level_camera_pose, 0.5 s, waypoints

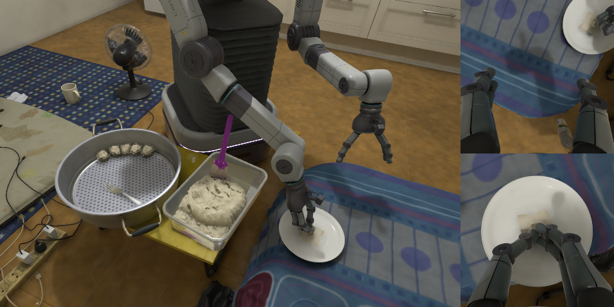R 273 757 503, 38 87 -32, -64 0 -76, 0, tips 0 -6 147, 12 5 148, -12 3 147. L 454 622 671, 8 93 -37, -99 10 3, 126, tips 0 75 146, 12 -74 147, -12 -74 147. Camera 994, 3 68 73, 100 -5 0
R568689376538587468436500424000t500500500i500500500m500500500 L614655418508593463401510503126t500500500i500500500m500500500

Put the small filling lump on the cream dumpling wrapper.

R568689376538587468436500424016t500488499i500510499m500513499
